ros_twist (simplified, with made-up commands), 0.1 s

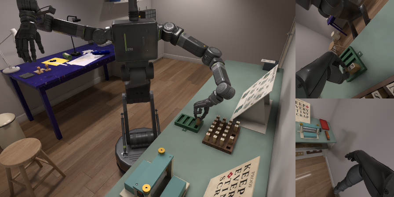R 395 -463 480, 0 0 -100, 100 0 0, 96, tips 15 -12 123, 21 106 124, 4 106 125, -13 107 122, -28 104 102. L 455 308 68, 18 -16 -97, 68 74 0, 3, tips 15 -35 124, 16 -61 125, 7 -45 63, -10 -43 56, -22 -42 50. Base. Camera 1251 -74 722, -85 10 -52, 13 99 -3

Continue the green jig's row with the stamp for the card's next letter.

right_twist: {linear: {x: 0.000, y: 0.000, z: 0.000}, angular: {x: 0.00, y: 0.00, z: 0.00}}
right_gripper: {position: 0.096}
right_thumb: {thumb_x: 0.000, thumb_y: 0.000, thumb_z: 0.000}
right_index: {index_x: 0.000, index_y: 0.000, index_z: 0.000}
right_middle: {middle_x: 0.000, middle_y: 0.000, middle_z: 0.000}
right_ring: {ring_x: 0.000, ring_y: 0.000, ring_z: 0.000}
right_little: {little_x: 0.000, little_y: 0.000, little_z: 0.000}
left_twist: {linear: {x: 0.005, y: 0.002, z: -0.023}, angular: {x: 0.00, y: 0.00, z: 0.00}}
left_gripper: {position: 0.000}
left_thumb: {thumb_x: 0.000, thumb_y: 0.000, thumb_z: 0.000}
left_index: {index_x: 0.000, index_y: 0.000, index_z: 0.000}
left_middle: {middle_x: 0.000, middle_y: 0.000, middle_z: 0.000}
left_ring: {ring_x: 0.000, ring_y: 0.000, ring_z: 0.000}
left_little: {little_x: 0.000, little_y: 0.000, little_z: 0.000}
cmd_vel: {linear: {x: 0.000, y: 0.000}, angular: {z: 0.00}}
